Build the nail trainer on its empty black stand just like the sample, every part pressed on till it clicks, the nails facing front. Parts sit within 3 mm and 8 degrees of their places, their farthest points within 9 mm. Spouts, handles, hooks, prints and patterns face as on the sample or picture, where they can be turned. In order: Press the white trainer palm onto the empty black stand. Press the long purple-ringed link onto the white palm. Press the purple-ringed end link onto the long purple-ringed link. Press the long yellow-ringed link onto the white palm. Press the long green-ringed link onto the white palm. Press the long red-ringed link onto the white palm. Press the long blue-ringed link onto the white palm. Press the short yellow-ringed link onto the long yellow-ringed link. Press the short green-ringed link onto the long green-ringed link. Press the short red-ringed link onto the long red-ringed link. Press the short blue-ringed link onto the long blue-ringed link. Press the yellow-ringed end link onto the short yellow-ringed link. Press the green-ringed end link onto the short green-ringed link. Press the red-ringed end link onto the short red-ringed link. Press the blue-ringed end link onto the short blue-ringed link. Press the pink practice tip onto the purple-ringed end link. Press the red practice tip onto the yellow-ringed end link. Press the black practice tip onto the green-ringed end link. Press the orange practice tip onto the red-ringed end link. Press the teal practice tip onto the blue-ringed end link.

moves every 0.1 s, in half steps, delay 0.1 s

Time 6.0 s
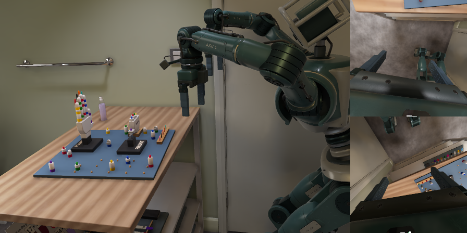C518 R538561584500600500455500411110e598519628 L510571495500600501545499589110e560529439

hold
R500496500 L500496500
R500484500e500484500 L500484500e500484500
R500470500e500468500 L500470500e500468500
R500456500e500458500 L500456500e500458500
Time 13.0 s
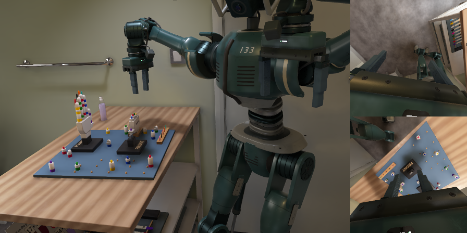C518 R464568548500600499433499425044e469515621 L554542409499600501442499582110e626501426

R466552601503554500500
R468550599502552501500
R466552601502554501500
R466554601503552500500e571586549
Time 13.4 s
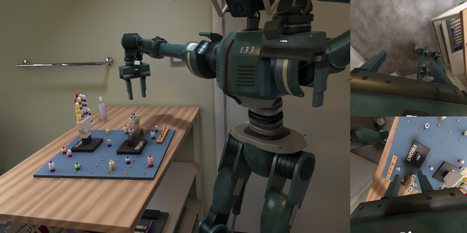C518 R458579569500600499410500457044e478538638 L554542409499600501442499582110e626501426

R466556601503552500500e576558542
R466556601503552500500e577536538
R467554596502550501500e570524530
R471552582502542501500e555520521
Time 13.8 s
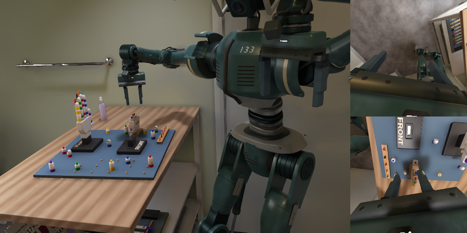C518 R451591589501600499400500494044e494553647 L554542409499600501442499582110e626501426

R478546564502532501500e540520511
R484536543502522501500
R489528527502514501500
R495518516500508500500
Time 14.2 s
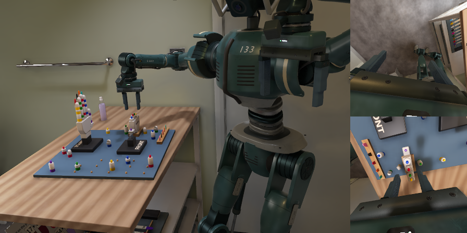C518 R447600601500600500401500515044e504557650 L554542409499600500442499582110e626500426

R498510506
R499506502
R500502500
hold
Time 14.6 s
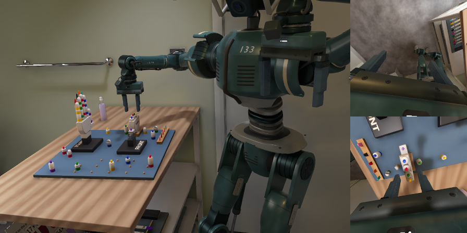C518 R447602603500600500402500518044e505557650 L554542409499600500442499582110e626500426

hold
R503516500
R504534498503498500500
R504550498
R501558498e506506502
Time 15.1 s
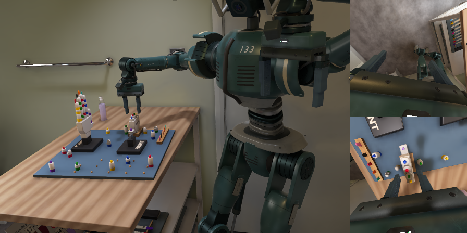C518 R447605603500600500401500517044e505557650 L554542409499600500442499582110e626500426

R500554500
R500540500
R500522500
hold
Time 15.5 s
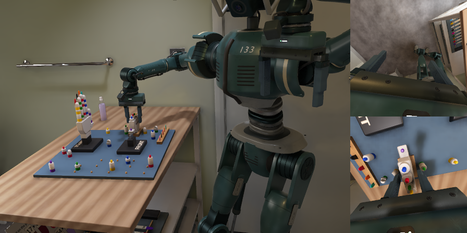C518 R447616603500600501401500517044e505557650 L554542409499600500442499582110e626501426

R500500500
hold
R500500500499500502460
R500500500500500500460
R500500500500500500460
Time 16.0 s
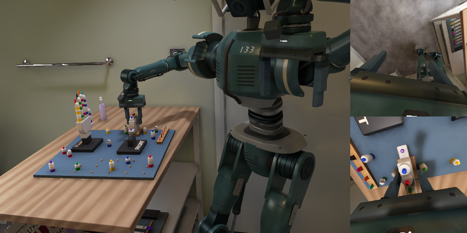C518 R447617603500600501401500517043e505557651 L554542409499600500442499582110e626501426

R500500500500500500466
hold
hold
R500498500
R500486500
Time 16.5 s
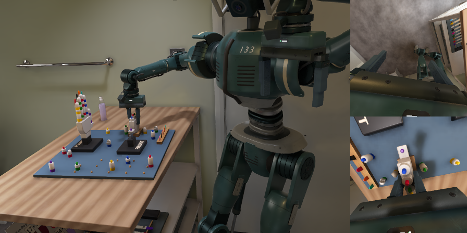C518 R448617603500600501401500517025e505557651 L554542409499600500442499582110e626501426

R500468497
R501448486
R501436470e478498493
R501436444
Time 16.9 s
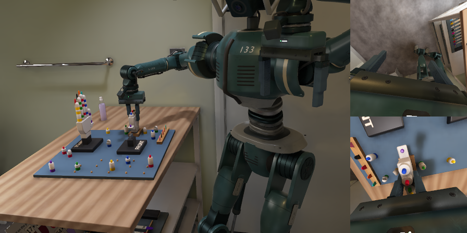C518 R448611602500600501401500517025e505556651 L554542409499600500442499582110e626501426

R501446422
R502458410
R502468404
R503480403498502499500
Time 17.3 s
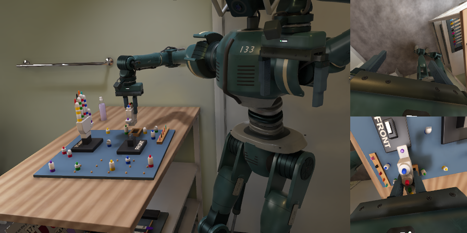C518 R448599587500600501401500517025e493550647 L554542409499600500442499582110e626500426

R503486406
R502494417
R502500433
R500506454
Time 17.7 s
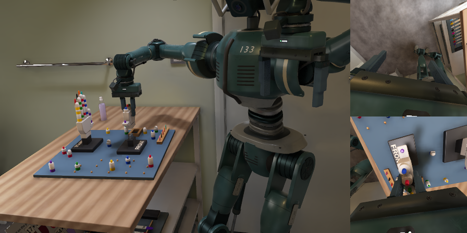C518 R448596567500600501402500518025e477539637 L554542409499600500442499582110e626500426

R499508472
R501508486
R499506494
hold
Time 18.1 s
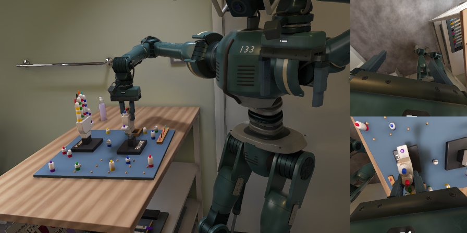C518 R449598560500600501402500518025e471536631 L554542409499600500442499582110e626500426

hold
hold
R502502501
R503504502499498502500
R505510504
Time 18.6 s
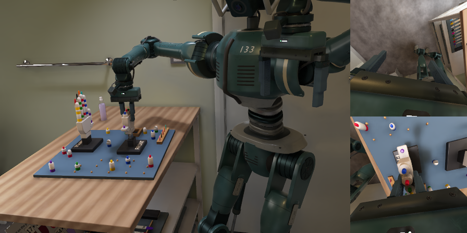C518 R449599560500600500401500517025e472536631 L554542409499600500442499582110e626500426

R503514505
R502516501
R500518500
R500522500
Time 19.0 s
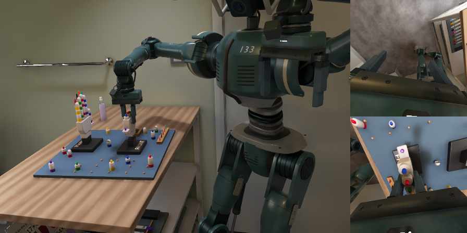C518 R449602560500600500401500517025e472537632 L554542409499600500442499582110e626500426

R500522500
R500522500
R500524500
R499530502
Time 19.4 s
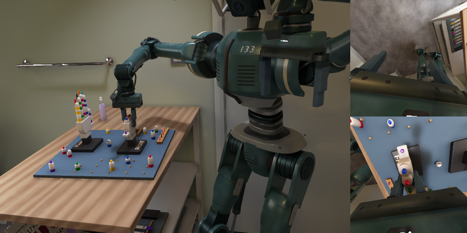C518 R449605560499600500401499517025e471537631 L554542409499600500442499582110e626500426

R502534501
R500538503
hold
R500524503
R500510503
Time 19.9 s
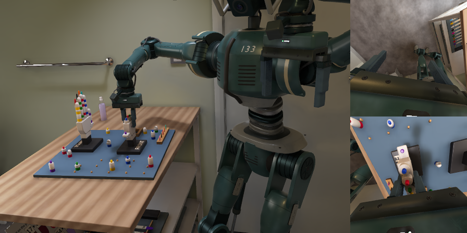C518 R449605560499600500401499517025e471537631 L554542409499600500442499582110e626500426

R502506501
hold
hold
hold
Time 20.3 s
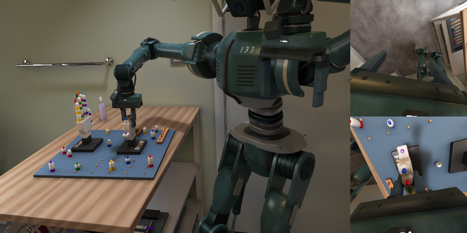C518 R449605560499600500401499517025e471537631 L554542409499600500442499582110e626501426

R500500500
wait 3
R500500500500500500513
hold
hold
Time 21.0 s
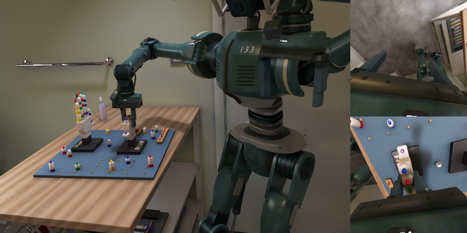C518 R449605560500600500401499517030e471537631 L554542409499600500442499582110e626500426

hold
hold
R502488501
R502472501
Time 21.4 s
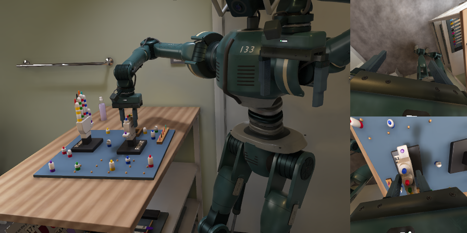C518 R449605560500600500401500517038e471537631 L554542409499600500442499582110e626500426

R502446501
R498426499500498500500
R482430491503486500500
R461450479506470499500
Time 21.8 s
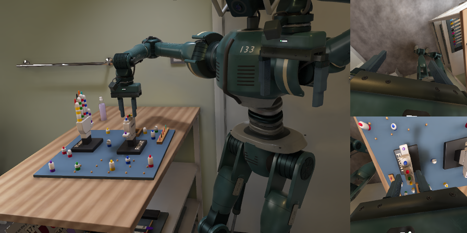C518 R449592560499600500401499515038e472536632 L554542409499600500442499582110e626500426

R433476462508450499500
R407496450512432501500e445462418
R397514444513424503500e446462407
R394524444512422504500
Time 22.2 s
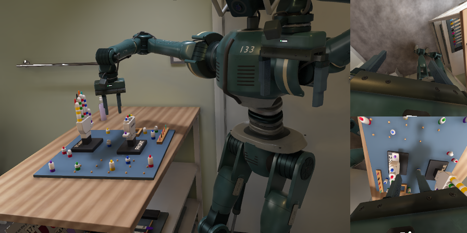C518 R433588552498600507403500475038e464530621 L554542409499600500442499582110e626500426

R394532444509422507500
R394538444508424509500
R393544441510424510500
R393548441509424512500
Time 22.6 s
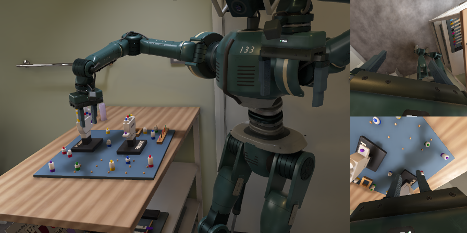C518 R411595540489599511431500427038e455527601 L554542409499600500442499582110e626501426

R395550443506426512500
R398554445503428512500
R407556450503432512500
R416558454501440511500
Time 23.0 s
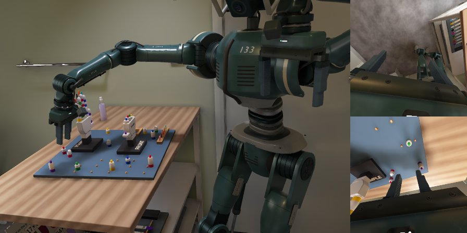C518 R390606528478597505478500402038e450534582 L554542409499600500442499582110e626501426

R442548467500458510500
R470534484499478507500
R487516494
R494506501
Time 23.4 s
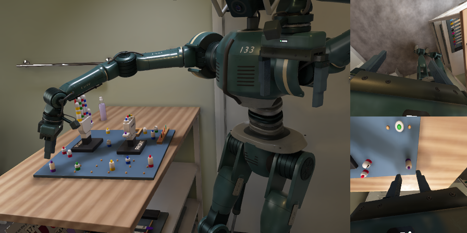C518 R379614521472596499504500400038e450543570 L554542409499600500442499582110e626501426

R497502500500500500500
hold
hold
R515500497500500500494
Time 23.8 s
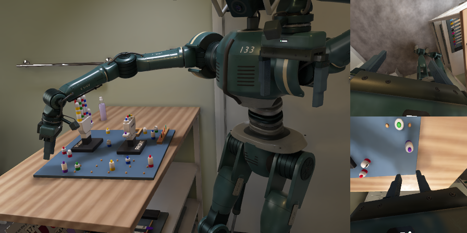C518 R379615521472596499504500400038e450544569 L554542409499600500442499582110e626501426

R532498492
R548496487e497474536
R560496486e500470533
R547502489
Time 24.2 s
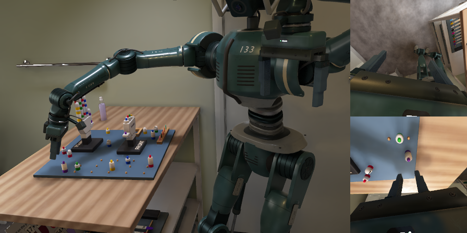C518 R387614519472596499504500400032e450541574 L554542409499600500442499582110e626500426

R525506494
R508506499
hold
R500500500500498500500
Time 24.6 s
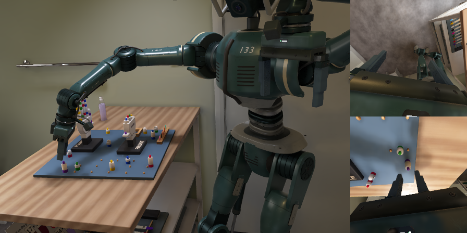C518 R392615518472596499504500400032e450539577 L554542409499600501442499582110e626501426

hold
hold
R501510498
R504524498
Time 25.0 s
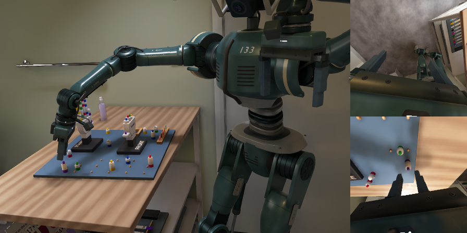C518 R392615518472596499505500400032e450539577 L554542409499600500442499582110e626501426

R503538500
R500546500498502499500
R500542500
R501530498500500500500
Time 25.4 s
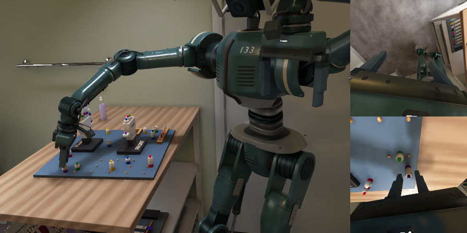C518 R392623518473596499504500400032e450542575 L554542409499600500442499582110e626501426

R501514498
R500504500
hold
hold
R500500500500500500468
